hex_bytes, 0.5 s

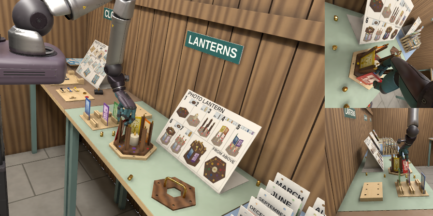R -93 529 1099, -16 98 -12, 91 11 -40, 21, tips 15 28 124, 24 63 126, 6 65 125, -10 40 66, -21 39 60. Base. Camera 646, 6 37 93, 99 -16 0

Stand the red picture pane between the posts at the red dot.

8067F9807800800800EC380283D8008017B58038007B3801800800800800800800800800800
